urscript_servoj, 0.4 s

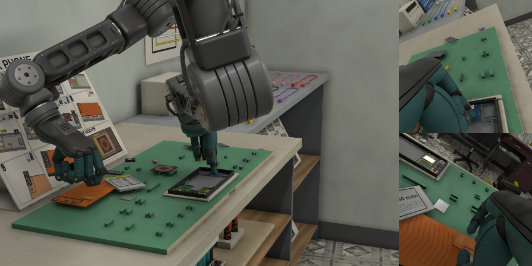R joints 46 -2 -90 63 84 -86 -109, 295 79 42, 0 -6 -100, -100 9 -1, 15, tips 17 26 106, 17 68 107, 6 43 74, -10 40 66. L joints -21 4 -56 100 4 -50 -19, 121 -165 26, -13 -6 -99, -34 94 -1, 0, tips 21 -43 81, 18 -43 123, 6 -43 75, -10 -40 66. Torso joints 534. Base. Camera -336 1023 419, 37 -90 -24, -93 -38 -1
servoj([0.7997, -0.0307, -1.5746, 1.0938, 1.4591, -1.5047, -1.9102]) # right
rq_move(216) # right
set_thumb([0.017, 0.026, 0.106]) # right
set_index([0.017, 0.068, 0.107]) # right
set_middle([0.006, 0.043, 0.074]) # right
set_ring([-0.010, 0.040, 0.066]) # right
servoj([-0.3688, 0.0657, -0.9805, 1.7384, 0.0687, -0.8812, -0.3244]) # left
rq_move(255) # left
set_thumb([0.021, -0.043, 0.081]) # left
set_index([0.018, -0.043, 0.123]) # left
set_middle([0.006, -0.043, 0.075]) # left
set_ring([-0.010, -0.040, 0.066]) # left
set_torso([0.534])
set_base([0.000, 0.000, 0.0000])

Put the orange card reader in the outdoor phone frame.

servoj([0.7725, -0.0387, -1.5999, 1.0735, 1.4437, -1.5005, -1.9630]) # right
set_ring([-0.010, 0.041, 0.065]) # right
servoj([-0.3797, 0.0718, -0.9831, 1.7769, 0.0541, -0.9173, -0.3173]) # left
set_thumb([0.021, -0.044, 0.081]) # left
set_index([0.016, -0.050, 0.125]) # left
